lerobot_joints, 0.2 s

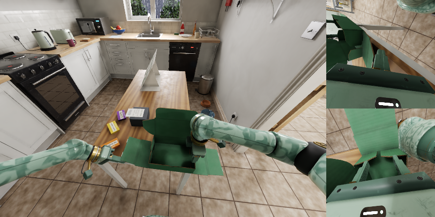R joints 68 32 -82 110 100 -111 22, 408 -114 81, 0 -1 -100, -100 0 0, 67. L joints 23 69 -53 109 119 -43 19, 356 232 30, 13 -72 -68, 0 68 -73, 0. Torso joints 315. Base. Camera 156 8 596, 73 7 -68, 10 -100 0
{"right_j1.pos": 68.0, "right_j2.pos": 32.5, "right_j3.pos": -82.0, "right_j4.pos": 110.3, "right_j5.pos": 99.6, "right_j6.pos": -111.3, "right_j7.pos": 22.3, "right_grip.pos": 61, "left_j1.pos": 22.8, "left_j2.pos": 69.2, "left_j3.pos": -53.5, "left_j4.pos": 109.0, "left_j5.pos": 118.9, "left_j6.pos": -43.4, "left_j7.pos": 18.6, "left_grip.pos": 0, "t1.pos": 315.1, "forward.pos": 0.0, "left.pos": 0.0, "turn_left.pos": 0.0}

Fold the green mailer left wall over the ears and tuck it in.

{"right_j1.pos": 67.2, "right_j2.pos": 32.4, "right_j3.pos": -81.9, "right_j4.pos": 109.7, "right_j5.pos": 98.7, "right_j6.pos": -110.6, "right_j7.pos": 21.3, "right_grip.pos": 61, "left_j1.pos": 27.2, "left_j2.pos": 70.0, "left_j3.pos": -53.9, "left_j4.pos": 112.8, "left_j5.pos": 117.5, "left_j6.pos": -46.7, "left_j7.pos": 26.8, "left_grip.pos": 0, "t1.pos": 314.7, "forward.pos": 0.0, "left.pos": -0.1, "turn_left.pos": 0.0}
